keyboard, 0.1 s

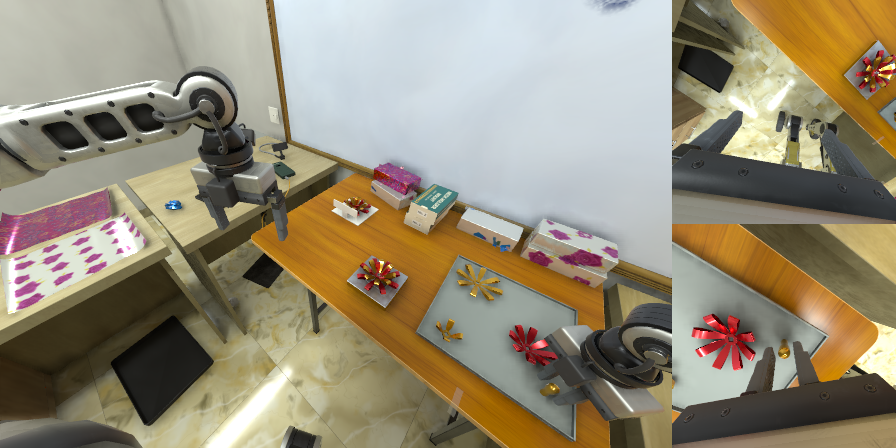R 393 484 115, 0 100 0, 7 0 -100, 26. L -153 270 306, 0 100 0, 97 0 -24, 110. Base. Camera 524, 0 65 76, 100 0 0

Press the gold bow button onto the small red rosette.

-
